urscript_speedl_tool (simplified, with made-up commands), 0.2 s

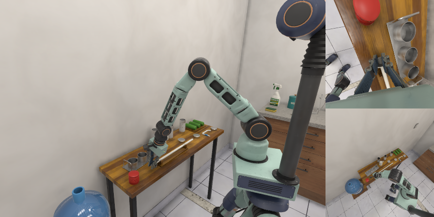R -59 643 918, -24 95 22, -71 -32 62, 14. Base. Camera 684, 0 30 95, 100 -1 0

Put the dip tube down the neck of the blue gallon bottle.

speedl(in_tool([0.000, 0.018, -0.052, 0.00, 0.00, 0.00]), a=5)
rq_move(255)
set_base([0.000, 0.000, 0.00])
